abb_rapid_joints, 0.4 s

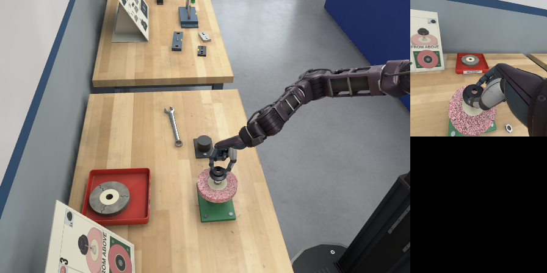R joints 32 53 -40 103 24 -60 97, 570 -261 164, 38 40 -84, 73 -69 0, 17, tips 13 19 104, 13 59 105, 5 38 52, -8 36 47, -18 35 43. Torso joints 828. Base. Camera 861 316 940, -27 -65 -71, -94 34 5
MoveAbsJ [32.0,52.8,-40.4,103.3,24.3,-60.3,97.2], vmax, fine, tool0;
g_MoveTo 16.9;
Set_thumb [12.7,18.9,104.3];
Set_index [13.0,59.2,105.5];
Set_middle [5.4,37.5,52.5];
Set_ring [-8.1,36.3,47.1];
Set_little [-18.3,34.7,43.0];
Set_torso [827.8];
Set_base [0.0,0.0,0.0];

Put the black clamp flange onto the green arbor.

MoveAbsJ [31.0,52.2,-40.5,102.3,23.0,-59.0,97.6], vmax, fine, tool0;
g_MoveTo 2.4;
Set_thumb [14.7,36.2,99.5];
Set_index [15.2,41.3,100.3];
Set_middle [5.4,37.5,52.4];
Set_ring [-8.2,36.5,47.0];
Set_little [-17.8,33.9,43.6];
Set_base [0.2,0.1,0.0];
